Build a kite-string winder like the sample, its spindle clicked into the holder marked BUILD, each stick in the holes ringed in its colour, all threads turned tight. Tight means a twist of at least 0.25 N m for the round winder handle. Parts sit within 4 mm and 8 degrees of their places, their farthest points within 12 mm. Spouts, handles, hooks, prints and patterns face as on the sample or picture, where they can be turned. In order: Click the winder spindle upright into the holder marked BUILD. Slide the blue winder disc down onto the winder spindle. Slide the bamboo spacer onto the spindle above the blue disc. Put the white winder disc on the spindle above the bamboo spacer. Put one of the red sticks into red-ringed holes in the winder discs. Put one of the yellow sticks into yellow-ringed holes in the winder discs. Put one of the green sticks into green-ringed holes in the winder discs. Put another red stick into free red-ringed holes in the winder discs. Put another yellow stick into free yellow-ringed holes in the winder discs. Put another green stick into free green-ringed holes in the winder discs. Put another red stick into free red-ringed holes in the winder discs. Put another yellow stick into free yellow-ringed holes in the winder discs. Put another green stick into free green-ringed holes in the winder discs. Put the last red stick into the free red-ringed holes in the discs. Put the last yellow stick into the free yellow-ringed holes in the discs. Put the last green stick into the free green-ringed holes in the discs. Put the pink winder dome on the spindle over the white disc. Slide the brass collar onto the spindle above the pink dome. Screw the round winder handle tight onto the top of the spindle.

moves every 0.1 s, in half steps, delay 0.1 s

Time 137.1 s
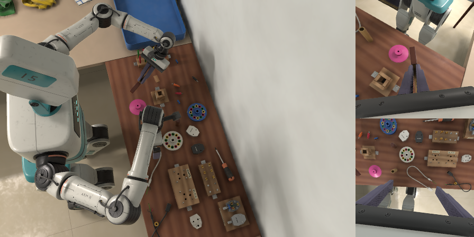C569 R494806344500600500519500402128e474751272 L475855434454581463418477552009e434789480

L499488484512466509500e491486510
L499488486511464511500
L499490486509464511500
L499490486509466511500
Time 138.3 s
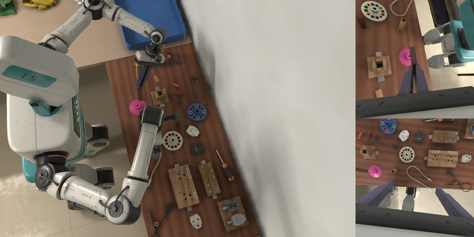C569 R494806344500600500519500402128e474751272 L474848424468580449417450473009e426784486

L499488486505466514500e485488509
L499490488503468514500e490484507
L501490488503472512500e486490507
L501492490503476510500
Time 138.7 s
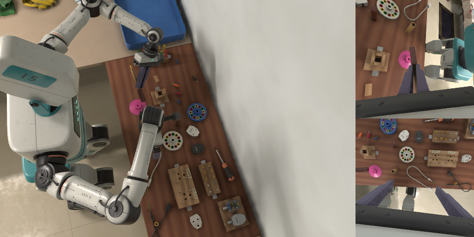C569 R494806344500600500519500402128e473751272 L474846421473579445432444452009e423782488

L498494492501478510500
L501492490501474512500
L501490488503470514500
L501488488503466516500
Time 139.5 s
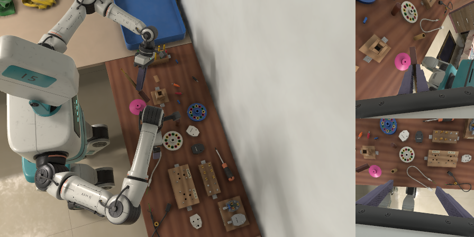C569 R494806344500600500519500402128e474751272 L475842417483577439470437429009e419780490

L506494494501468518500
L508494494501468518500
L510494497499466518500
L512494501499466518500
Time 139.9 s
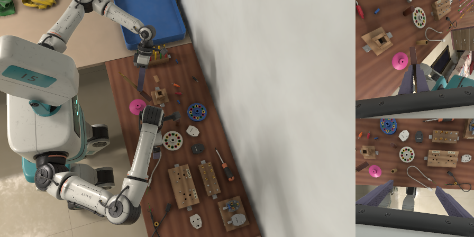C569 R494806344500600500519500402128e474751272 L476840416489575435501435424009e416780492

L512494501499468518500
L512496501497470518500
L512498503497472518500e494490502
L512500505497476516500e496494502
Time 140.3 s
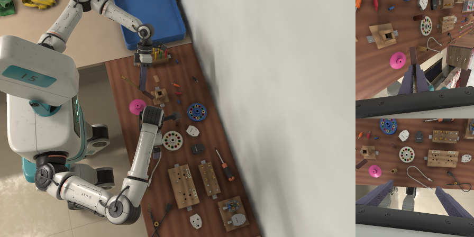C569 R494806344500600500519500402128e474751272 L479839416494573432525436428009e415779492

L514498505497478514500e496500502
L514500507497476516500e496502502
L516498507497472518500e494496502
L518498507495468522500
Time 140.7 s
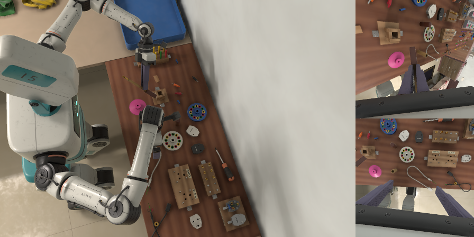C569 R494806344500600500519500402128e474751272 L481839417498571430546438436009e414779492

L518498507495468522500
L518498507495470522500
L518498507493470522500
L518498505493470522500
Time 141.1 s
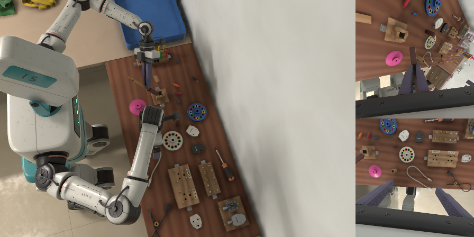C569 R494806344500600500519500402128e473751272 L486839419504568427571447454009e414778493

L518500507493470522500
L518498507493470522500
L518498507491470524500
L518498507491472524500
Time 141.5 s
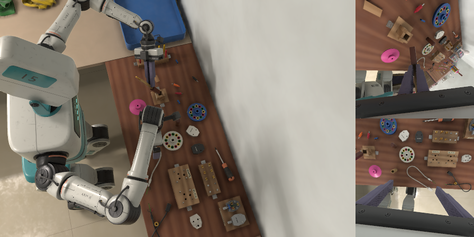C569 R494806344500600500519500402128e473751272 L489838420509565425588459475009e413779493

L518500507491472522500
L518500507491472522500
L516498507489474521500
L510498505493484514500
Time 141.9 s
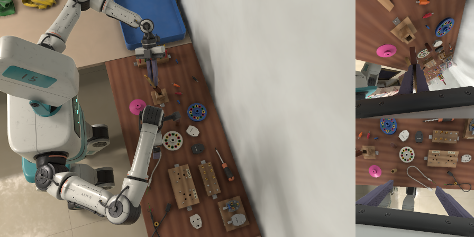C569 R494806344500600500519500402128e473751272 L493838422515561423596474497009e413779493

hold
hold
L500500500500500500500
L502500500500498502500
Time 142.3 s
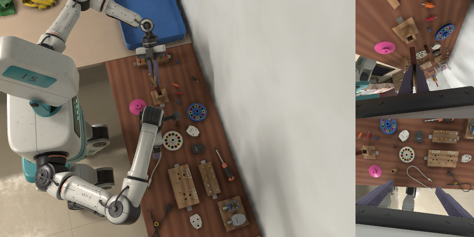C569 R494806344500600500519500402128e473751272 L494838422516561422597478503009e413779493

L508500502495488510500
L514500507491478518500
L516504509489472523500
L518510509491472524500
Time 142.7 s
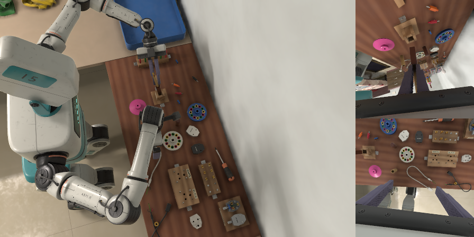C569 R494806344500600500519500402128e473751272 L497838423520558421598490517009e413780493

L514522507493480518500
L508530502495486510500
L504522500
hold
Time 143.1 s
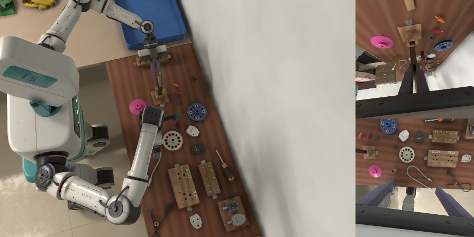C569 R494806344500600500519500402128e473751272 L499844424524557422596500529009e413781493

L500498500500500500500
hold
hold
hold
L502510506
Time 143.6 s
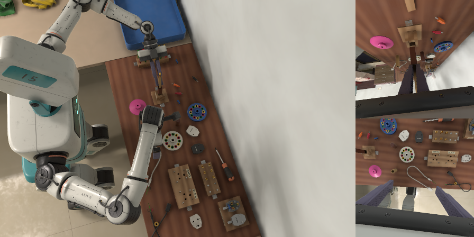C569 R494806344500600500519500402128e473751272 L499843424524557422596500529009e413781493

L501520510502500500500
L502524506
L500526502
L500534500e514508495
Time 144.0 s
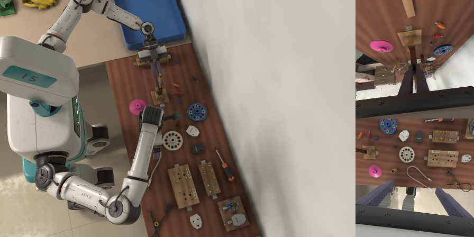C569 R494806344500600500519500402128e473751272 L499847425524557422596500529009e414783493

L500552500
L498564500
L498572502
L498574502
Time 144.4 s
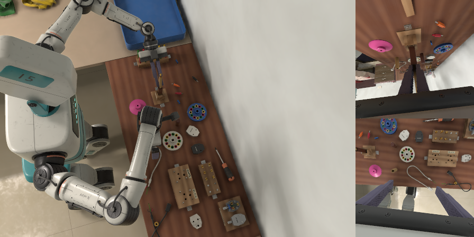C569 R493806344501600500519500402128e474750272 L499847425524555420596499528009e415783492

L506506502500500502500
hold
hold
R498496500
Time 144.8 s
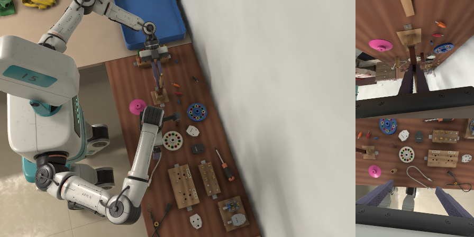C569 R494807344500600500519500402128e474751272 L500847425522554419596501527009e415784492

hold
L502504502
hold
L500500500
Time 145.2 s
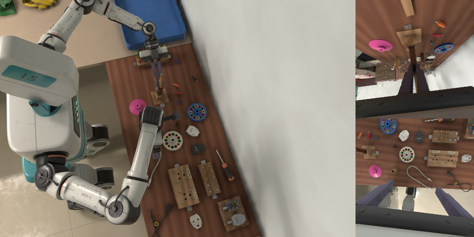C569 R494806344500600500519500402128e474751272 L500847425523554419596500528009e415784492

L498496498500498496500
L496492496498496496500
L498492498496498498500
L500496500
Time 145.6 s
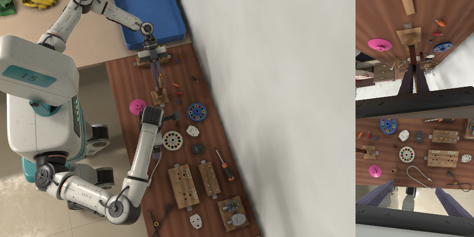C569 R494806344500600500519500402128e474751272 L499846425526553419596498530009e413784493

hold
hold
L498502498
L498506496500502502500
hold
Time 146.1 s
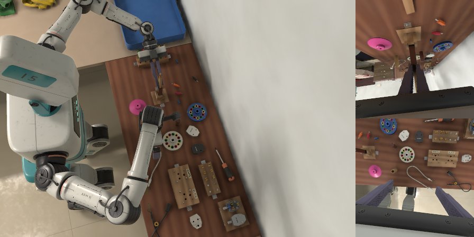C569 R494806344500600500519500402128e474751272 L499846424525553419596499529009e413784493

hold
hold
L500510500498500500500
L500520500
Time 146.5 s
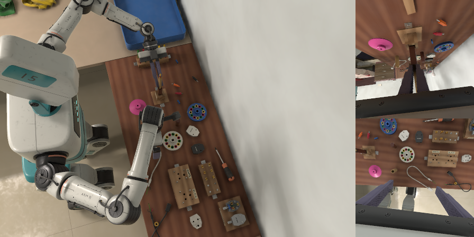C569 R494806344500600500519500402128e474751272 L499847424524553419596499528009e414785492

L500516500
hold
hold
hold
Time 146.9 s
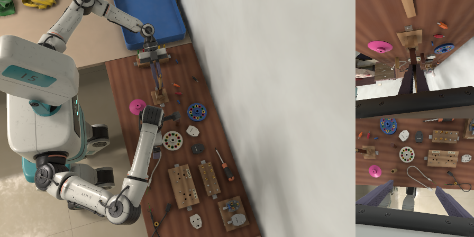C569 R494807344500600500519500402128e474751272 L499849424525552418596499528009e414785492

L500518500502500500500
L500534498
L498538498502502502500
L500528498
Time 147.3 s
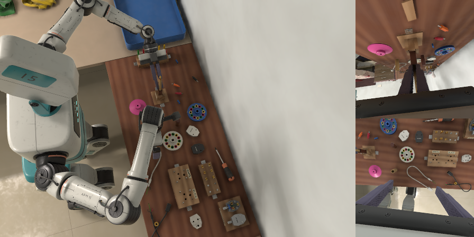C569 R494806344500600500519500402128e474751272 L499854424524553419596499528009e416787491

L498516500
hold
hold
hold
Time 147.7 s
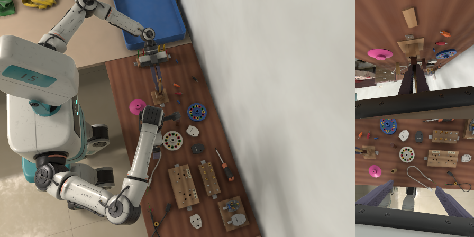C569 R494807344500600500519500402128e474751272 L499857424524553419596499528009e416788491

L500500498502500500513
hold
hold
hold
hold
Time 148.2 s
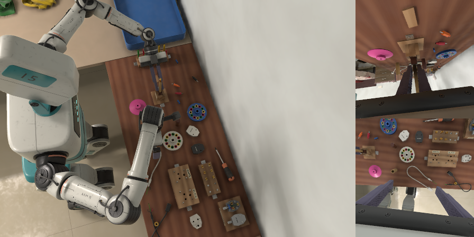C569 R494807344500600500519500402128e474751272 L499857424524554419596499528022e416788491

hold
L500498502506500502500
L500496504518500507500
L500494506526500509500
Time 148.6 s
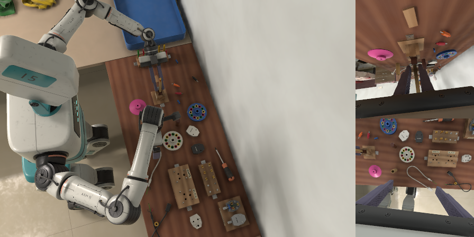C569 R494807344500600500519500402128e474751272 L499856424523557421596500528022e417786491

L498494506526500507500
L498496504520498505500
L500498502510498503500
hold
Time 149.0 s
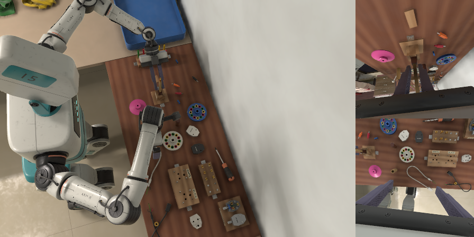C569 R494807344500600500519500402128e474751272 L499855425521570432596500529022e418779491

hold
L500500500500502500478
Le502492498
hold
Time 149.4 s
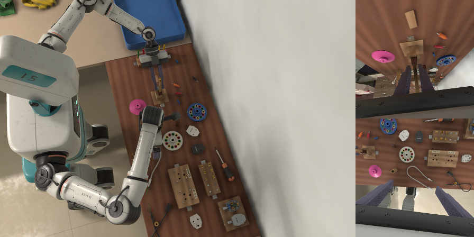C569 R494806344500600500519500402128e474751272 L499855425520571432596500528010e419779490

hold
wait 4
L500508500
L500518498502500502500
L500528498504500502500
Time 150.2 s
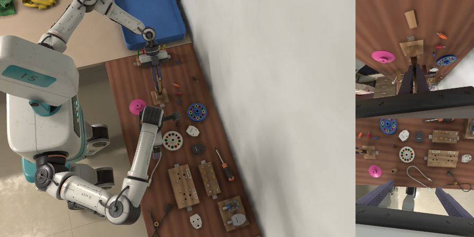C569 R494806344500600500519500402128e474751272 L499855425520570432596500528009e419779490

L500536498
L500536496506500502500
L498534498506500502500
L498520500504500502500
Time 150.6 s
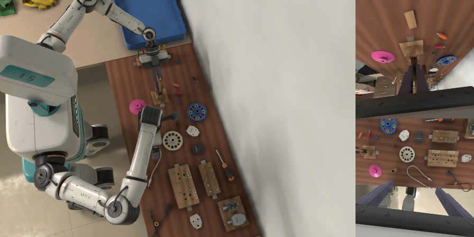C569 R493806344500600500519500402128e474751272 L499856425520570432596500528009e419779490

L498508500502500502500
L498506500
hold
hold
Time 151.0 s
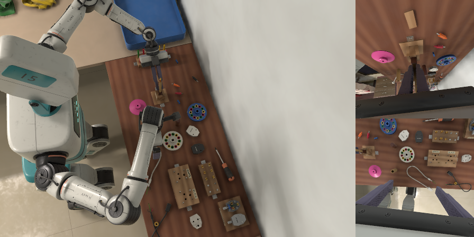C569 R494807344500600500519500402128e474751272 L499856425520570432596500528009e419779490

hold
L498500500
L498496500
hold
hold
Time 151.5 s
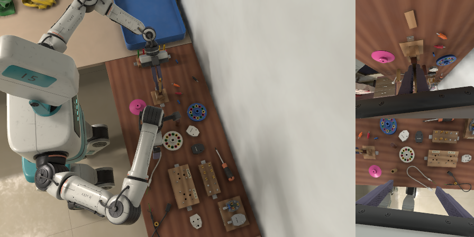C569 R494807344500600500519500402128e474751272 L499856425520570432596500528009e419779490

L500498500500500500527
L498498502
L495486514
L490468530
L487442553502502500500
R496496504 L488422573504504498540
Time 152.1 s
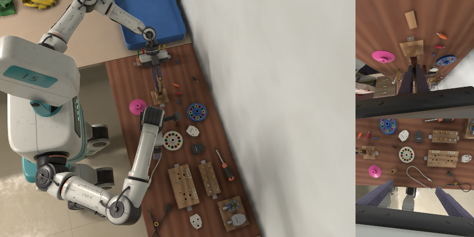C569 R494807343500600500519500402128e473751272 L499855426520570432596500528010e418779491

L507448550512512495500
R502504498 L537480516521524491500
L550496499523530489500
R500500498 L552500497523528487500
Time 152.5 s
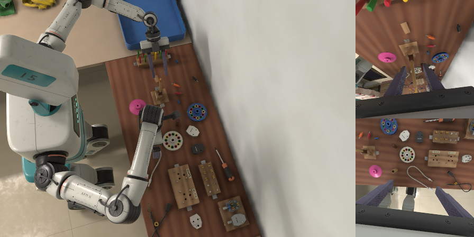C569 R494807344500600500519500402128e474751273 L501844437517575437598494519050e417774491

L552504497525526487500
L552504495525526487500
L552504493525528487500
L550504495525528487500
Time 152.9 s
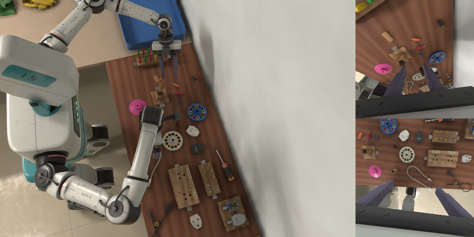C569 R494807344500600500519500402128e474751272 L512844436512584448599484496050e431771482

L546504493523526487500
L545504488523526487500
L541506484525526487500
L539506480525526487500
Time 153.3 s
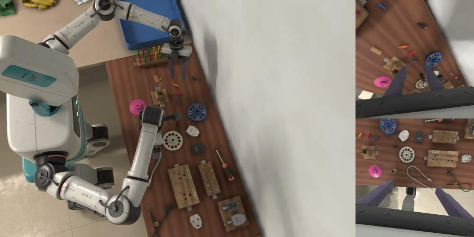C569 R494806344500600500519500402128e474751272 L522845434510591461593478472050e442770472

L535506478523526487500e533484454
L530506474523528487500e526484457
L526504469525528487500
L524506465525526487500
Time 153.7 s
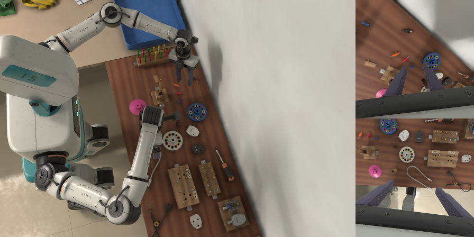C569 R494807344500600500519500402128e474751272 L531846428513597477581477446050e451767460

L520508463523526487500
L516508459523526487500
L513506455523526487500
L511508453523528487500
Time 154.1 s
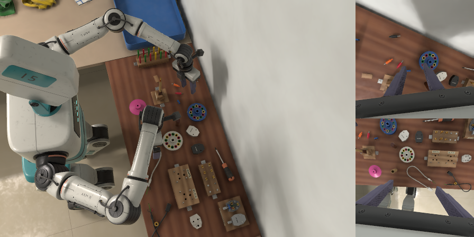C569 R494807344500600500519500402128e474751272 L535848420519598492566481428050e455764451

L511508453523528487500
L511508451523528487500
L511510451525526487500
L513516453523526487500
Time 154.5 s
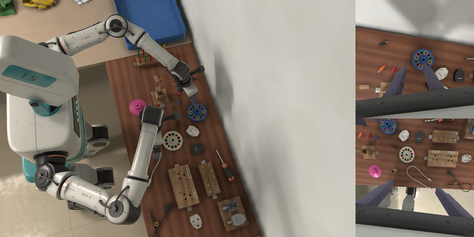C569 R494807344500600500519500402128e474751272 L537850409527596504548490413050e458762442

L518534463519522491500
L521552475514518493500
L521554489508510494500e513546481
L514544499
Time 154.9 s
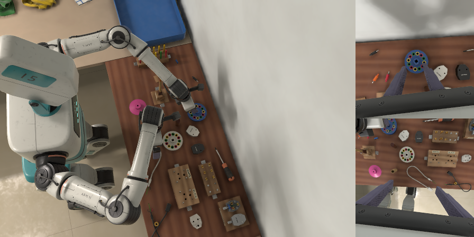C569 R494807344500600500519500402128e474751272 L541858402535593512533500406050e461768434

L508524502
hold
L500500500
hold
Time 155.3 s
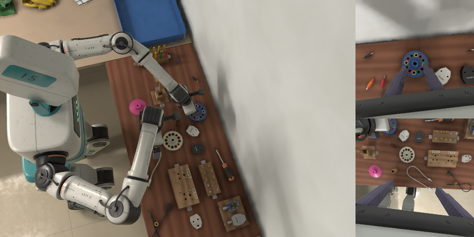C569 R494806344500600500519500402128e474751272 L542862402536593512533500406050e462771433

hold
hold
L506512502
L512526503
L516536503
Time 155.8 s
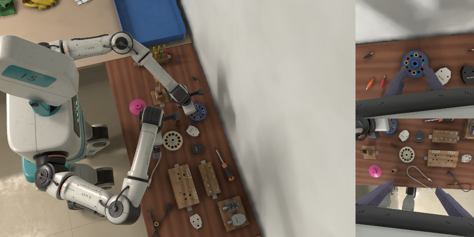C569 R494806344500600500519500402128e474751272 L543864402535593512533500406050e462773432

L516534505
L512530505
L508522502
L506512502
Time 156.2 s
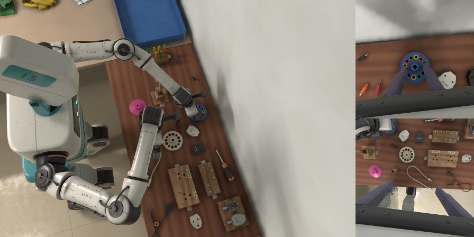C569 R494807344500600500519500402128e474751272 L546871403535593512533500406050e463779430

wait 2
L500500500500500500460
L500500500500500500460
L500500500500500500460
hold
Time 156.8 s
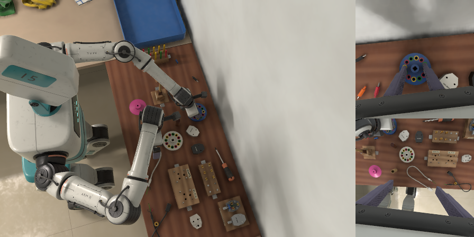C569 R494807344500600500519500402128e474751272 L547872403535593512533500406050e463780429

hold
L500500500500500500469
hold
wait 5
L500478500
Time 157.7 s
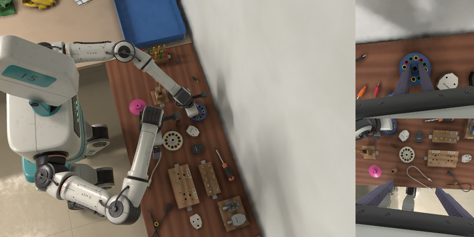C569 R494807344500600500519500402128e474751272 L547872403535593512533500406023e463780429

L498452500
L492426504500504500500
L484412507500508500500
L471404514500514502500
